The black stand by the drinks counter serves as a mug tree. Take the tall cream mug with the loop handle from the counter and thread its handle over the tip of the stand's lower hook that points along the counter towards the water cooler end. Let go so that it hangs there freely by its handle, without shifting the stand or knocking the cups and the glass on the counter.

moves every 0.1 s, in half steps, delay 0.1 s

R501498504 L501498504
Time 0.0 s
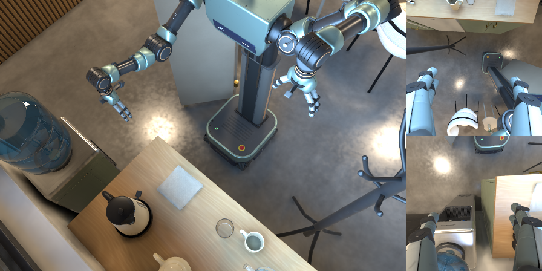C566 R383815422500600500575500433126t500425646i512574647m488574647e433783478 L558728378500600500425500567126t500575645i512426647m488426647e617686430

R495498504499500502500 L505498496494500502500
R488500502497502503500 L514500483484502503500
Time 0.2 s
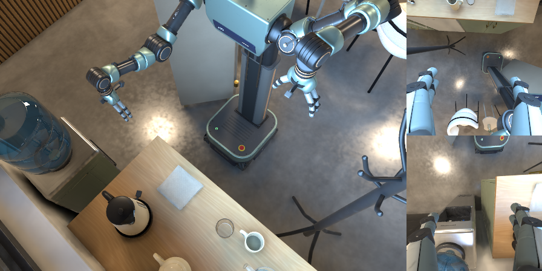C566 R382815422500600500575500433126t500425646i512574647m488574647e433783478 L558728378500600500425500567126t500575645i512426647m488426647e617686430

R484500503495502506500 L528502467474508504500
R485498507 L538504453465512502500
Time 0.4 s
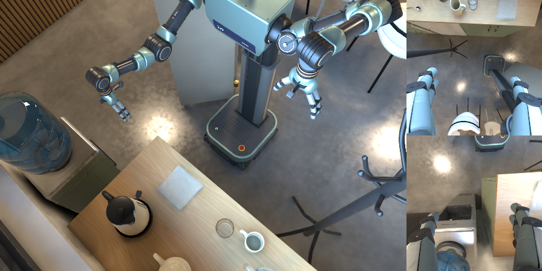C566 R380815422498600499574500433126t500425646i512574647m488574647e432783479 L561728374498600491427505568126t500575645i512426647m488426647e622690429

R492498507499502502500 L542506444460518499500
R497498505 L539508442460520493500
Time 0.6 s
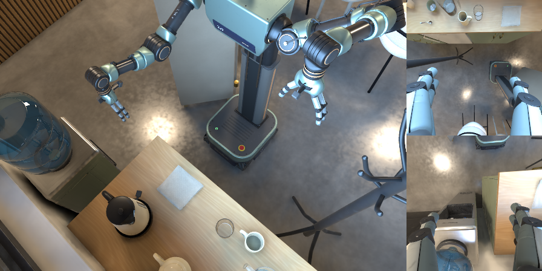C566 R379815422497600498574501432126t500425646i512574647m488574647e431783479 L565729368497597477431515571126t500575645i512426647m488426647e628698426

L533506442463522488500
L527504444464522486500
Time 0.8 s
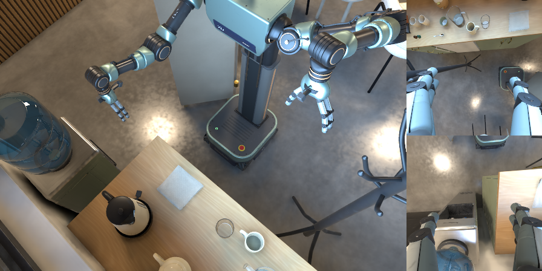C566 R379815422497600498573501432126t500425646i512574647m488574647e431784479 L569730361498593465437526573126t500575645i512426647m488426647e631707421

L519500446464522484500
L516498447466520483500
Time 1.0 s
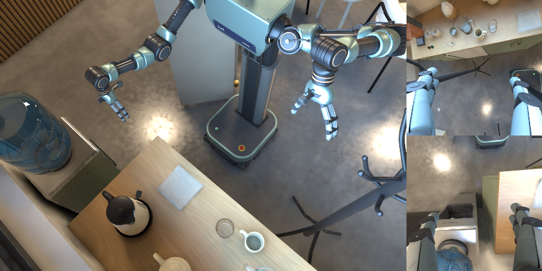C566 R379815422497600498573501432126t500425646i512574647m488574647e431784479 L570730356499590456443535574126t500575645i512426647m488426647e632711419

L512496448468516483500
L507496452469514486500
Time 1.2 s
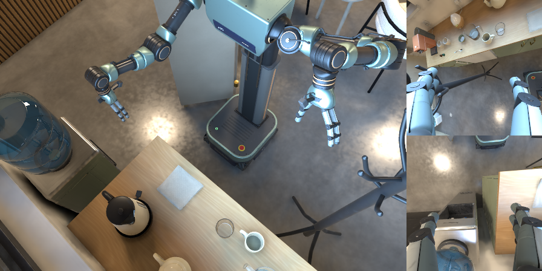C566 R379815422497600498573501432126t500425646i512574647m488574647e431784479 L572730349501583444452550572126t500575645i512426647m488426647e633723410

L491492455470508498500
L469490459475500514500e455586428
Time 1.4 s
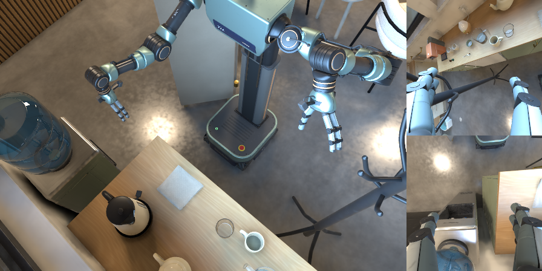C566 R379815423497600498573501432126t500425646i512574647m488574647e431784479 L571729343500576435456558569126t500575645i512426647m488426647e629735400

L454488466482494530500e476538468
L446484474490492545500e501496504
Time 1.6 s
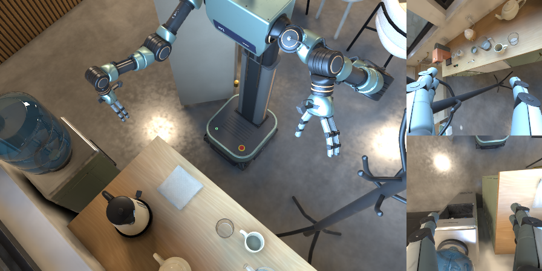C566 R379815422497600498573501432126t500425646i512574647m488574647e431784479 L566728339494571430449558564126t500575645i512426647m488426647e626740396

R500498506 L450478471499494552500e527448540
L454472466505500553500
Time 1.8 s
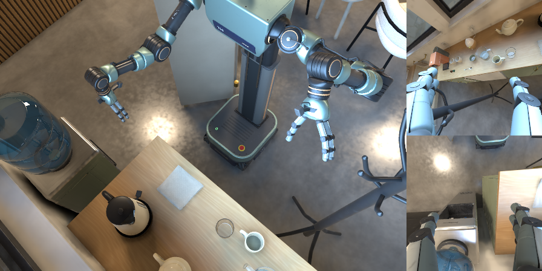C566 R379816422497600498573501432126t500425646i512574647m488574647e432784479 L562727336486569429441551562126t500575645i512426647m488426647e627739397

L460470451512508548500
L463474432516520541500
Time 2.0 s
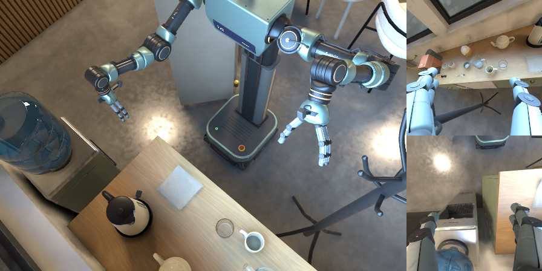C566 R379815423497600498573501432126t500425646i512574647m488574647e431784479 L556723331470568433432535565126t500575645i512426647m488426647e631727405

L466482422518526532500
L474492433513526521500
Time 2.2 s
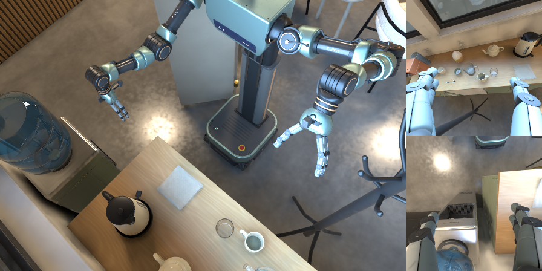C566 R379815423497600498573501432126t500425646i512574647m488574647e431784479 L553722325460568439434525571126t500575645i512426647m488426647e630721407

L483498451506522513500
L491498478
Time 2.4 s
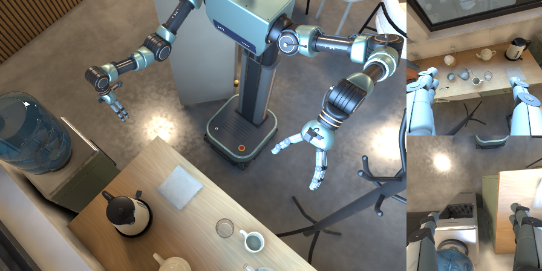C566 R379816422497600498573501432126t500425646i512574647m488574647e431783479 L550722317449568447441517579126t500575645i512426647m488426647e626711408

hold
hold
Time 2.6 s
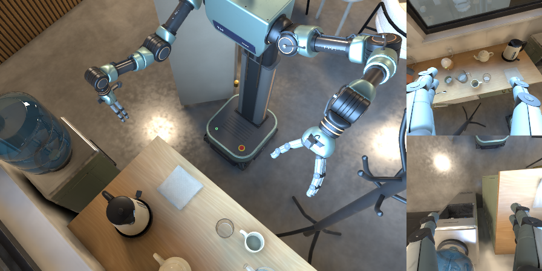C566 R379816422497600498573501432126t500425646i512574647m488574647e431784479 L550722316448567448442516580126t500575645i512426647m488426647e625710408

hold
hold
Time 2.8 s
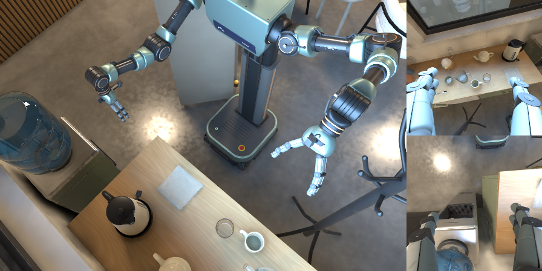C566 R379815423497600498573501432126t500425646i512574647m488574647e431784479 L550722316447567447442517579126t500575645i512426647m488426647e625710408

hold
R499498504 L500498506
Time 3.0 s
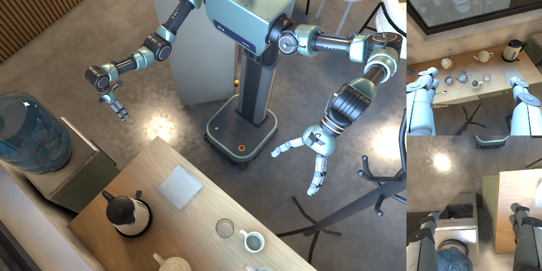C566 R379815422497600498573501432126t500425646i512574647m488574647e431784479 L550722316447567447442517579126t500575645i512426647m488426647e625710408

L500496508
hold
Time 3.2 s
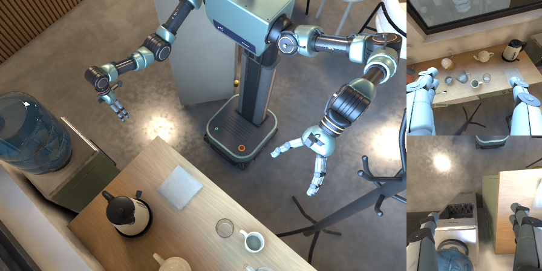C566 R379815422497600498573501432126t500425646i512574647m488574647e431784479 L550722316447567447442517579126t500575645i512426647m488426647e625711408

hold
hold
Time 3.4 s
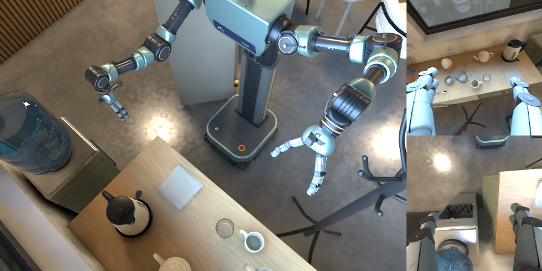C566 R379815423497600498573501432126t500425646i512574647m488574647e431784479 L550722316447567447442517579126t500575645i512426647m488426647e625711408

hold
R499502502 L499502504
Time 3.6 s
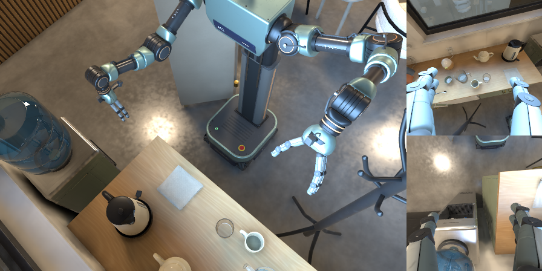C566 R379815423497600498573501432126t500425646i512574647m488574647e431784479 L550722317447567447442517579126t500575645i512426647m488426647e625710408

R499506502e499504498 L499506504e496502499
R499512504e499512498 L499512504e496510499
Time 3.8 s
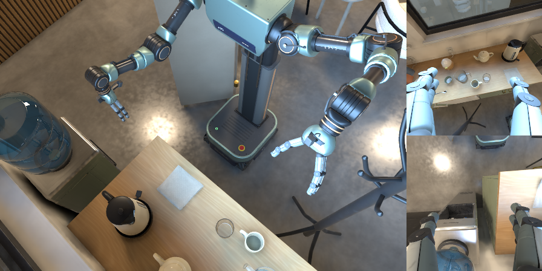C566 R379816423497600498573501432126t500425646i512574647m488574647e431784479 L550723316447567447442517579126t500575645i512426647m488426647e625711408

R501520504e499520498 L501520504e496516499
R501526504e499526498 L502526506e496524499
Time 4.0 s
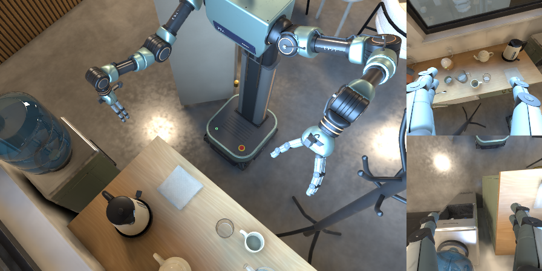C566 R379818423497600498573501432126t500425646i512574647m488574647e431786479 L550725316448567447442517579126t500575645i512426647m488426647e625713408

R501534504e499534498 L502534506e496530499
R501540504e499540498 L500538506e496536501
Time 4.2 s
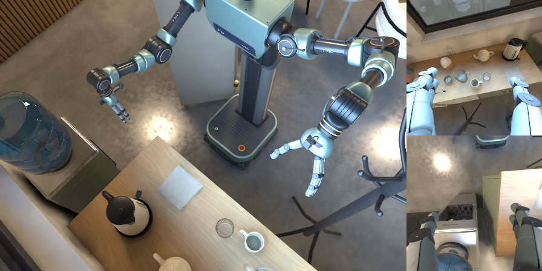C566 R379822423497600498573501432126t500425646i512574647m488574647e431790479 L550728316448567447442517579126t500575645i512426647m488426647e625717408

R499546504e499542498 L499544504e498542499
R499550504e500544500 L499550504e501550496
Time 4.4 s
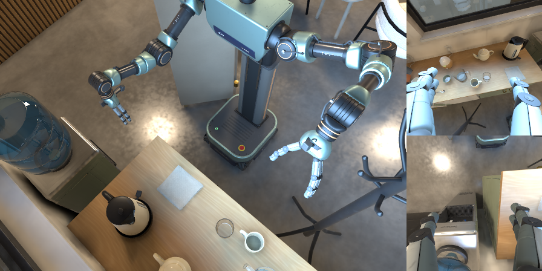C566 R379825423497600498573501432126t500425646i512574647m488574647e431793479 L550732317448567447442517579126t500575645i512426647m488426647e625719408

R499554504e500544500 L502554506e502556493
R501550502e500544500 L502550506e501550496
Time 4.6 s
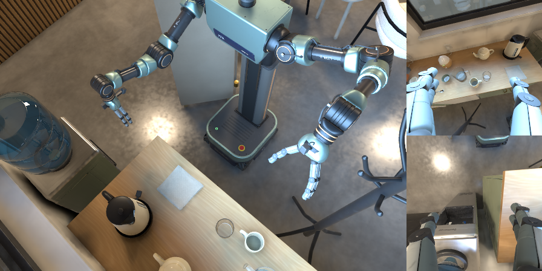C566 R379831423497600498573501432126t500425646i512574647m488574647e431797480 L550737316448567447442517579126t500575645i512426647m488426647e625725407

R501548504e499546498 L502548506e498546499
R501542504e499544498 L499542504500500500500e496538501
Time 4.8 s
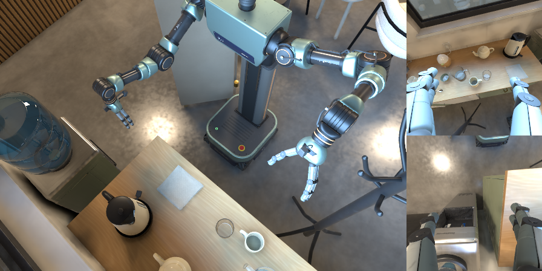C566 R379837423497600498573501432126t500425646i512574647m488574647e432805480 L550744316447567447442517579126t500575645i512426647m488426647e626733407

R501542504e499542498 L500542506e496538501
R499542504e499542498 L500540506e496538501
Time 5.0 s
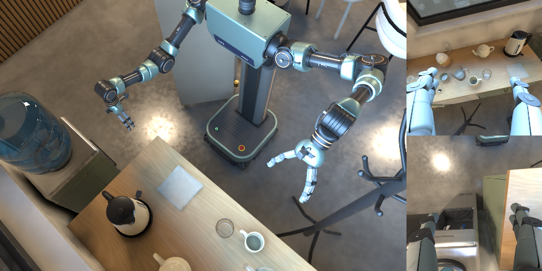C566 R379842423497600498573501432126t500425646i512574647m488574647e432810480 L550749316447567448442516580126t500575645i512426647m488426647e626738407

R499544502e499542498 L501542504e498542499
R501544502e499542498 L501544504e498542499
